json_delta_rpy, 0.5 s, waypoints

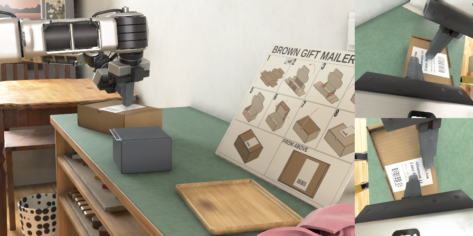R 513 -19 86, 7 25 -97, 99 11 10, 0. L 550 20 83, 11 -82 -56, -99 -13 -1, 0. Base. Camera -270 -1285 340, 59 78 -20, 80 -60 1

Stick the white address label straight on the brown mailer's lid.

{"right": {"position": {"x": -32.0, "y": -0.9, "z": -10.0}, "rotation": {"roll": 0.0, "pitch": 0.1, "yaw": -0.1}}, "left": {"position": {"x": -1.7, "y": 1.1, "z": -5.5}, "rotation": {"roll": 0.7, "pitch": 0.4, "yaw": -0.1}}, "base": {"forward": -0.2, "left": 0.0, "turn_left": 0.0}}
